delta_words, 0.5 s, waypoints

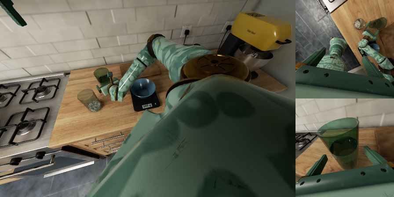R -273 469 468, -58 36 73, 78 0 63, 110. L -277 60 179, 0 100 0, 51 0 86, 110. Camera 1456, 0 81 59, 100 0 0

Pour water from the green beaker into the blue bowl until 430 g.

R left 24 down 9 away 30 tipaway 0 L right 0
